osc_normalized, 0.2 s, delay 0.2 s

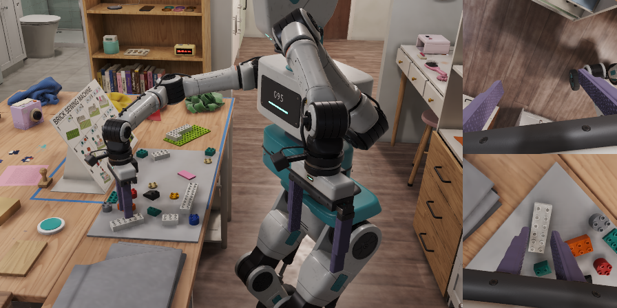R 569 -145 62, 0 0 -100, 4 -100 0, 37. L 354 471 288, 0 0 -100, 0 -100 0, 128. Base. Camera 838 1064 861, -41 -79 -45, -89 45 1

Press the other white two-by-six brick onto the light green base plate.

[0.001, -0.001, -0.055, 0.000, 0.000, 0.000, 0.41, 0.000, 0.000, 0.000, 0.000, 0.000, 0.000, -1.00, 0.000, 0.000, 0.000]
